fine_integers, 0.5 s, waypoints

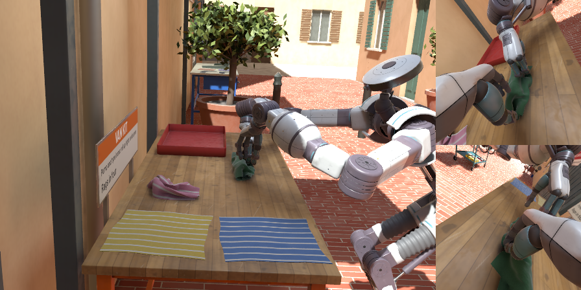R 737 -20 886, 0 3 -100, -5 100 3, 0, tips 21 56 150, 30 68 154, 6 69 153. L 757 134 943, 2 -2 -100, -51 86 -3, 54, tips 21 -21 153, 30 -95 155, 5 -95 155. Base. Camera 881 1900 1459, 0 -97 -26, -100 -2 4
73750,-2007,88613,-753,31382,441,0,2091,5635,15007,2960,6753,15368,597,6894,15333,75735,13374,94295,-8201,30142,-472,5384,2077,-2086,15346,3003,-9503,15476,550,-9516,15478,0,0,0

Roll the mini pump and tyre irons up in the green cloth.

74572,-1694,91264,-761,31393,430,15,2405,7313,14295,2883,5272,14728,600,6207,15036,75739,13377,94277,-8202,30143,-473,5423,2098,-2137,15347,2999,-9477,15475,552,-9526,15475,8,-3,1
